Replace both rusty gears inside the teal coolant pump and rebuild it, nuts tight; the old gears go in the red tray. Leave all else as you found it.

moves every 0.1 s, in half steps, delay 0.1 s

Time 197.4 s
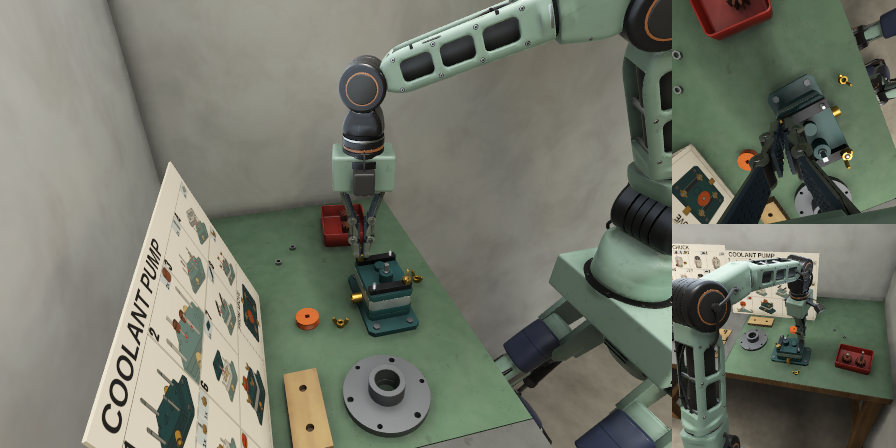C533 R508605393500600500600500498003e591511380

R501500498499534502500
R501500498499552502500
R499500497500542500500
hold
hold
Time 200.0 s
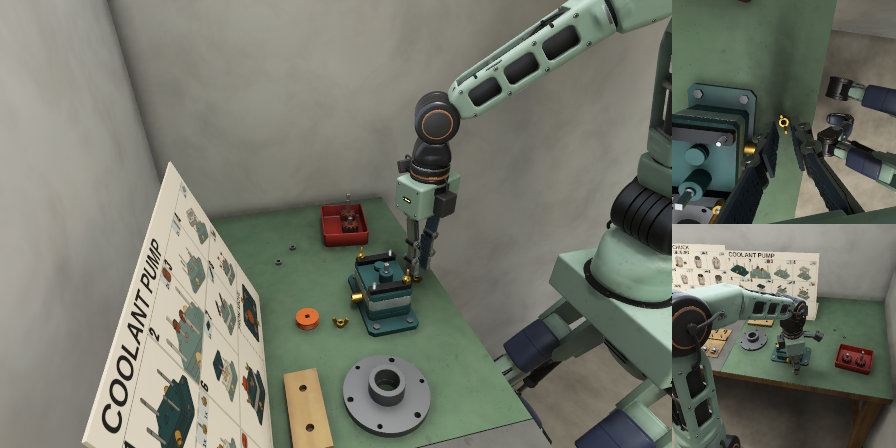C533 R536620399500600500582500557018e609503387

R498510499
R498518499
R500522500
R500518500
R500512500
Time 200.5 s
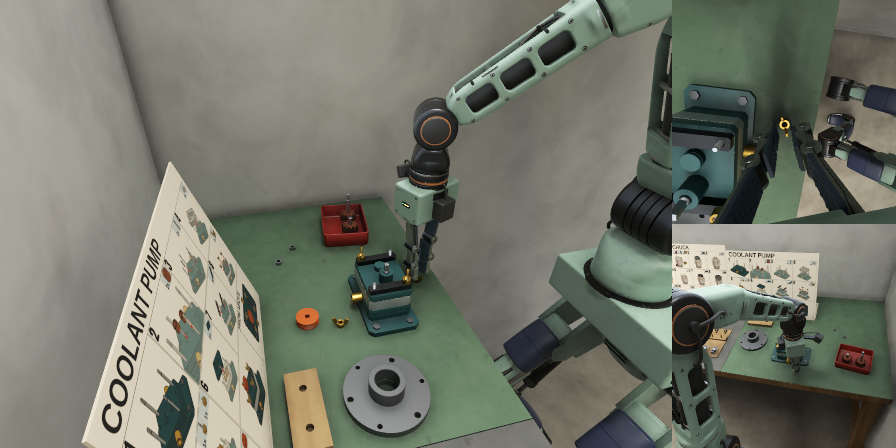C533 R536622399500600500582500557018e607504386

hold
hold
R500498500500500500482
hold
hold
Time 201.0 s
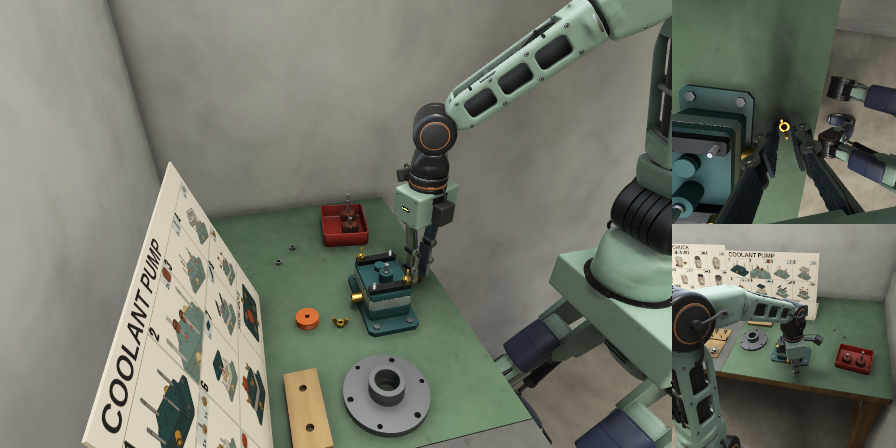C533 R536624399500600500582500557015e606504386

hold
hold
hold
hold
hold
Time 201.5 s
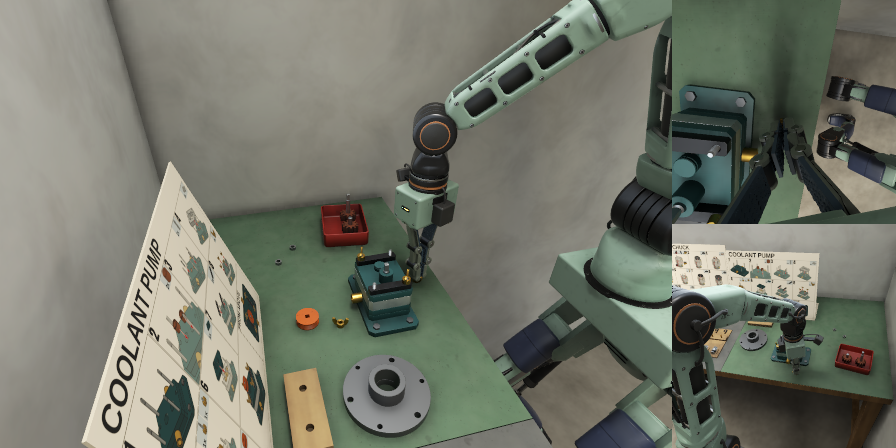C533 R536624399500600500582500557003e606504386

R500496500
R500484500
R498450499500498500500
R492416497500496500500
R470394494500494500500
R448398490500494500500
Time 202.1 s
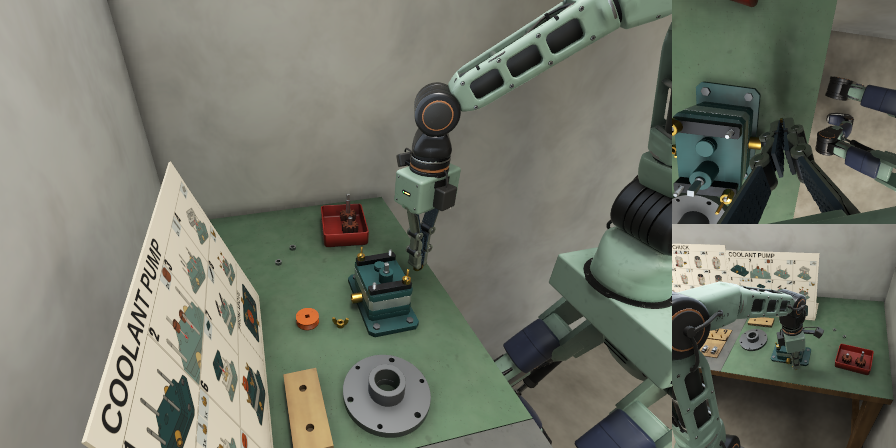C533 R535614399500600500581500558003e612503387

R437444486499494497500
R442492485498494499500
R460510492500496500500
R486506497
hold
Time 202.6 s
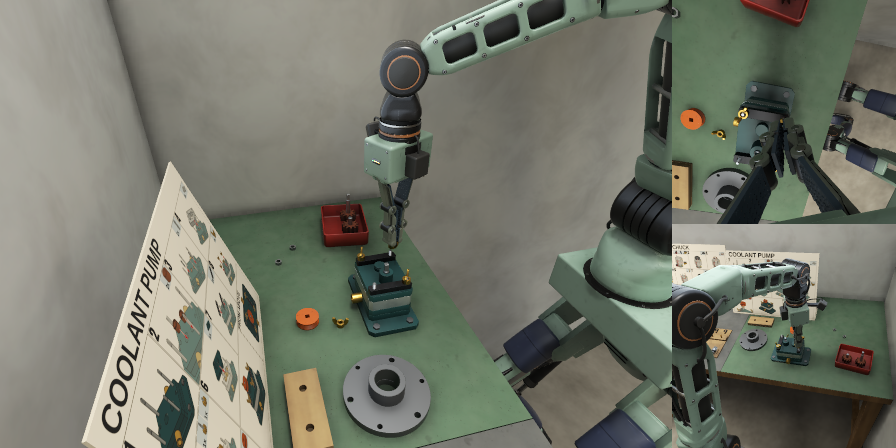C533 R522601396501600500578499562003e604505385

hold
R500504500500494500500
R502508501500486500500
R502508501500476500500
R500506500500466500500
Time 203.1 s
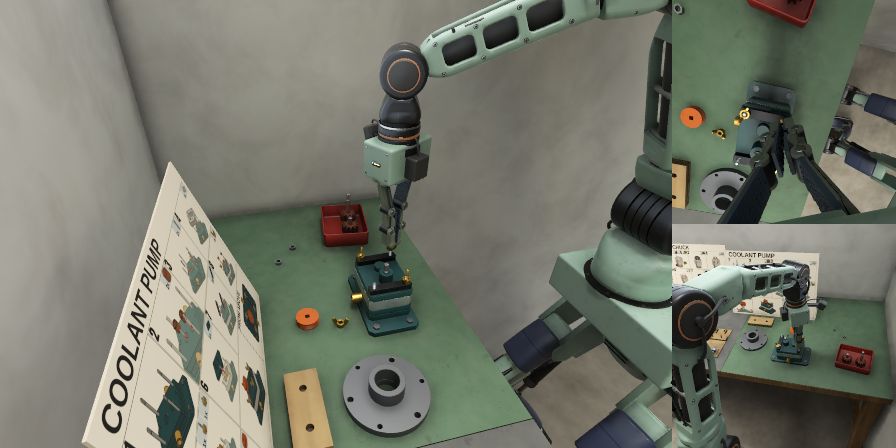C533 R522602396500600500575500566003e604505385

R498504499500462500500
R500506500500464500500
R500508500500478500500
R500510500
R500508500
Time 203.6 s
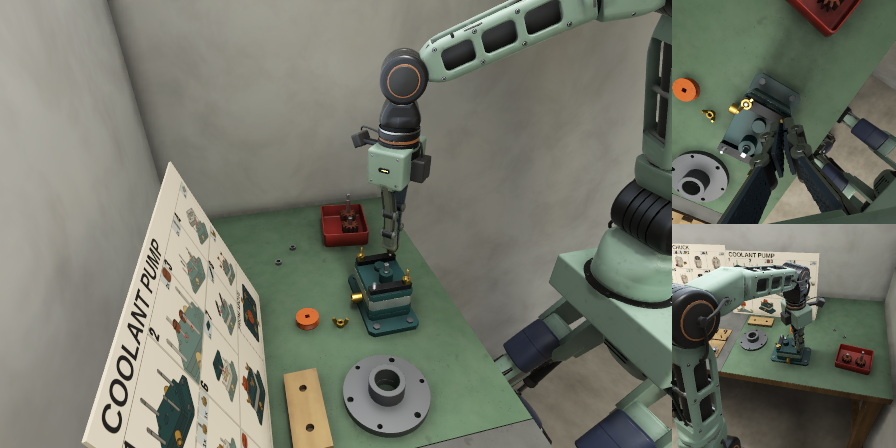C533 R522604396500600500552500585003e604505386

hold
hold
R500504500500550500500
R500504500500600500500
R500504500500618500500
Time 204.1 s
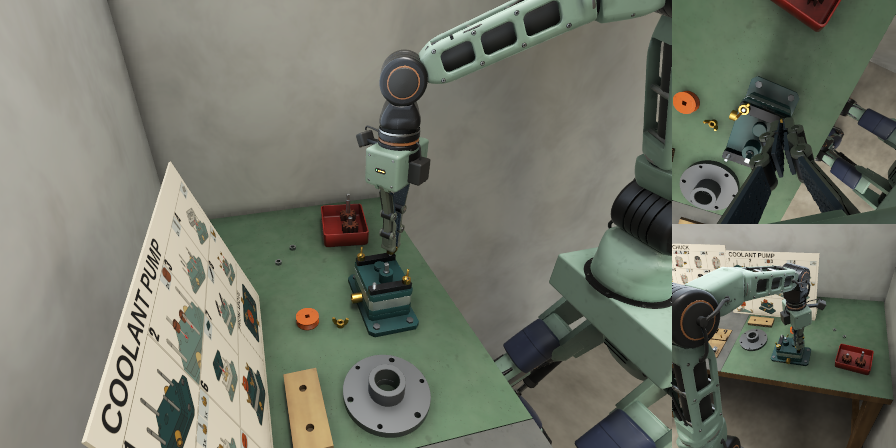C533 R522604396500600500564500577002e604505386

R500504500500620500500
R500500500500622500500e499502480
R500494500500612500500
R500494500500572500500
hold
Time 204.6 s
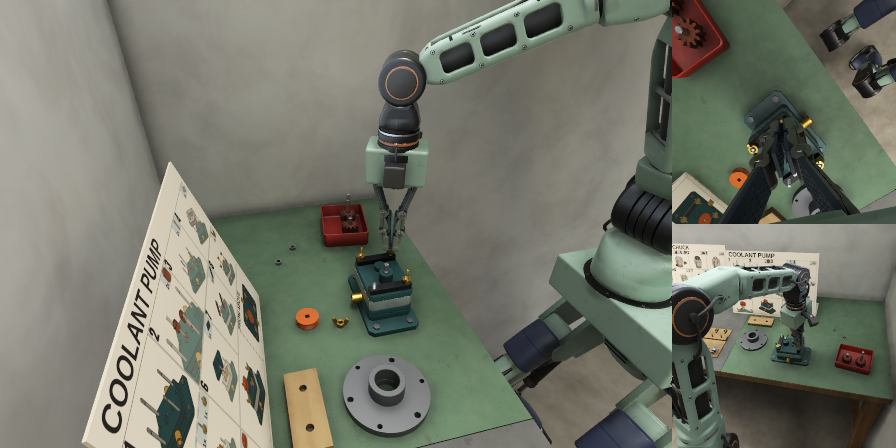C533 R522604396500600500596500473003e603506382

hold
hold
R500494500500500500510
R500494500500500500506
hold
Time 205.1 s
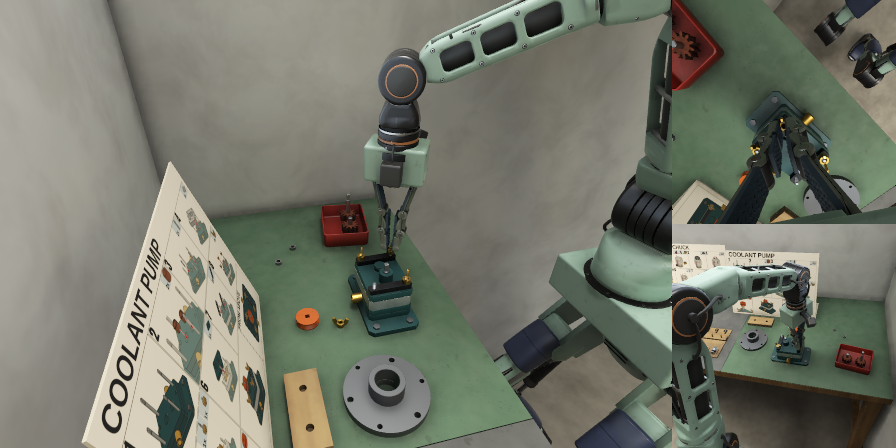C533 R521604396500600500595500468013e603506381

hold
hold
hold
R500496500
R500488500
R493484495
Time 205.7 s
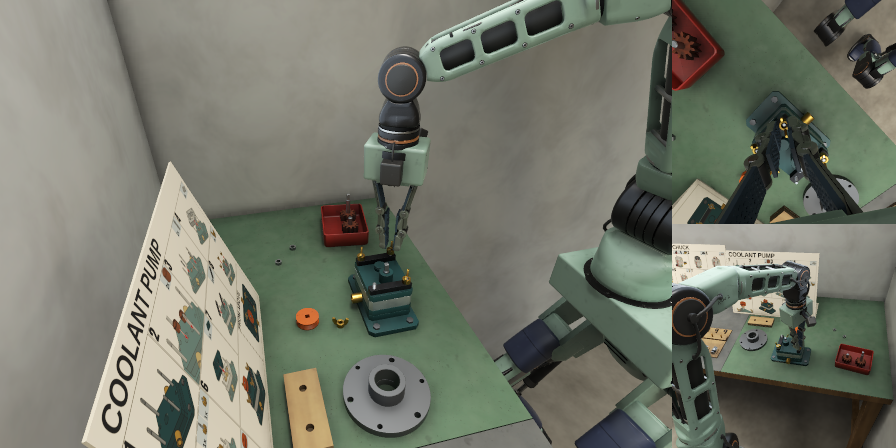C533 R521603396500600500595500468012e603506381

R483488489
R474496484500500500488
R472500484
R481508506500488500500
R495522543500464500500
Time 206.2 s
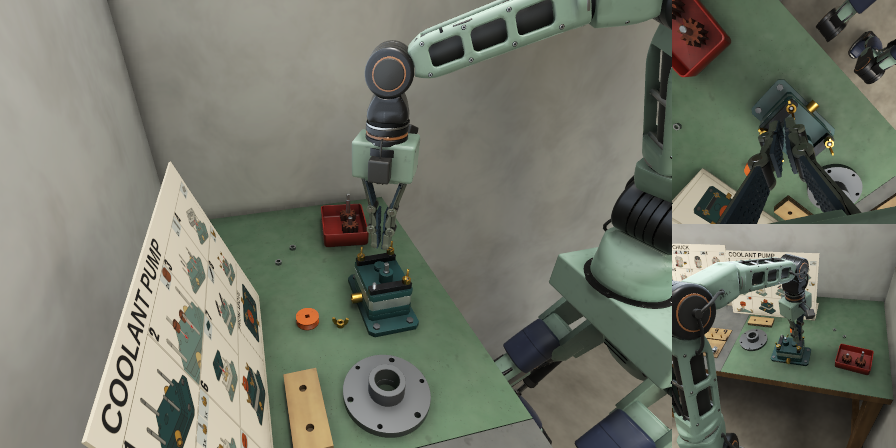C533 R516601393500600500595500469000e600507380

R520524556499450502500
R552512540499444502500
R564500500500444500500
R556498463501444498500
R520500439501442498500
